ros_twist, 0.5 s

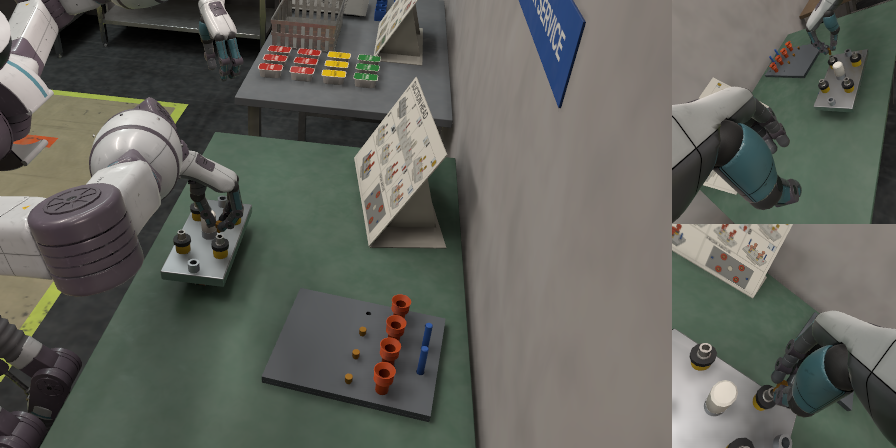R 560 129 164, 1 0 -100, 100 9 1, 3, tips 21 46 153, 34 68 154, 9 71 155. L 452 579 303, 0 0 -100, -71 71 0, 50, tips 21 -23 153, 30 -93 155, 6 -94 154. Base. Camera 888 -952 981, -6 81 -59, 99 12 6

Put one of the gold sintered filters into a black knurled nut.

right_twist: {linear: {x: 0.002, y: -0.001, z: -0.016}, angular: {x: 0.00, y: 0.00, z: 0.00}}
right_gripper: {position: 0.000}
right_thumb: {thumb_x: 0.000, thumb_y: 0.000, thumb_z: 0.000}
right_index: {index_x: 0.000, index_y: 0.000, index_z: 0.000}
right_middle: {middle_x: 0.000, middle_y: 0.000, middle_z: 0.000}
left_twist: {linear: {x: 0.000, y: 0.000, z: 0.000}, angular: {x: 0.00, y: 0.00, z: 0.00}}
left_gripper: {position: 0.049}
left_thumb: {thumb_x: 0.000, thumb_y: 0.000, thumb_z: 0.000}
left_index: {index_x: 0.000, index_y: 0.000, index_z: 0.000}
left_middle: {middle_x: 0.000, middle_y: 0.000, middle_z: 0.000}
cmd_vel: {linear: {x: 0.000, y: 0.000}, angular: {z: 0.000}}
